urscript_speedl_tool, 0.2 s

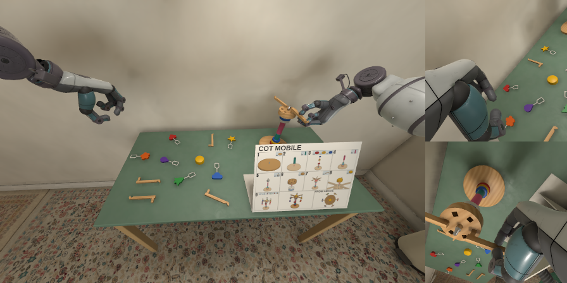R 393 361 547, -98 20 -1, 20 98 -8, 0, tips 24 43 133, 27 70 136, 9 56 78. L -352 280 420, 0 100 1, -35 1 -94, 8, tips 24 -38 133, 26 -79 136, 9 -54 93. Base. Head -2 43. Camera 645, 0 69 73, 100 0 0

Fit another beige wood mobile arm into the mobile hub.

speedl(in_tool([0.006, 0.018, -0.001, 0.31, -0.03, 0.07]), a=5) # right
rq_move(255) # right
set_thumb([0.000, 0.000, 0.000]) # right
set_index([0.000, 0.000, 0.000]) # right
set_middle([0.000, 0.000, 0.000]) # right
speedl(in_tool([0.000, 0.000, 0.000, 0.00, 0.00, 0.00]), a=5) # left
rq_move(238) # left
set_thumb([0.000, 0.000, 0.000]) # left
set_index([0.000, 0.000, 0.000]) # left
set_middle([0.000, 0.000, 0.000]) # left
set_base([0.000, 0.000, 0.00])
set_head([0.00, 0.00])
